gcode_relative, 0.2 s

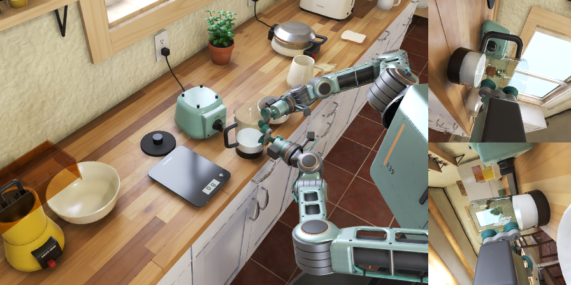R 360 -417 106, 84 54 -4, -3 -2 -100, 0. L 377 -346 110, 55 -84 -4, 3 -3 100, 0. Camera 670 492 908, -12 -71 -69, -99 14 2

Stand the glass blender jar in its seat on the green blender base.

T1 G91 G1 X-0.1 Y-0.1 Z0.0
T2 G91 G1 X-0.1 Y-0.1 Z0.0
